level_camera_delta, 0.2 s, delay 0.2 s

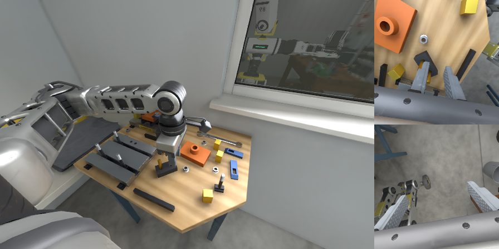R 477 251 -60, 0 100 0, 87 0 -50, 110. L -39 330 253, -1 100 0, -27 0 -96, 28. Base. Camera 457, 0 61 79, 100 0 0

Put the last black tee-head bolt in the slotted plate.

R500500500500500500500 L595505475500494499500 B500500500
